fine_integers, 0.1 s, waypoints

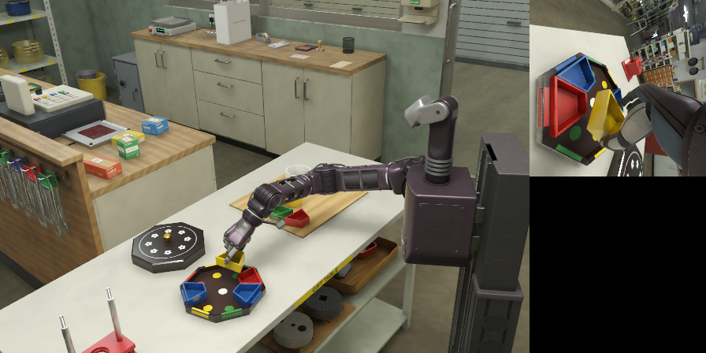R 600 13 100, 40 -12 -91, 37 93 4, 37, tips 12 5 105, 12 71 106, 5 37 53, -9 36 47, -18 35 43. Base. Camera 220 1241 1013, 19 -87 -46, -98 -19 -5
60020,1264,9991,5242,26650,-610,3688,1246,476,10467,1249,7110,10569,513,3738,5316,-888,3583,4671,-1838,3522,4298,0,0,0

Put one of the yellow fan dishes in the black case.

61899,6898,10034,5592,26519,-572,2217,1266,2246,10400,1383,5336,10375,515,3740,5308,-810,3517,4707,-1805,3522,4312,-30,-53,-7
